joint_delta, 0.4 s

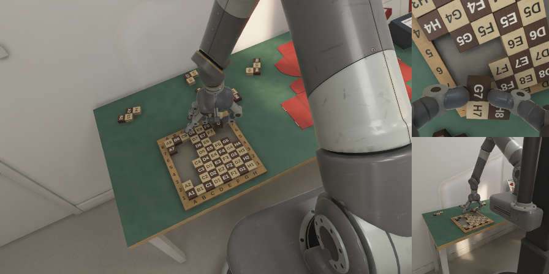R joints 6 45 14 111 -31 29 -52, 564 50 56, 3 0 -100, 35 94 1, 21, tips 0 -26 158, 30 108 171, 0 19 160, -30 99 174. Torso joints 818. Base. Camera 43 188 775, 55 -9 -83, -33 -94 -12

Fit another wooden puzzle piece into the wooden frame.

R433492423502632486776485t500508497i500500500m500488494r500495502
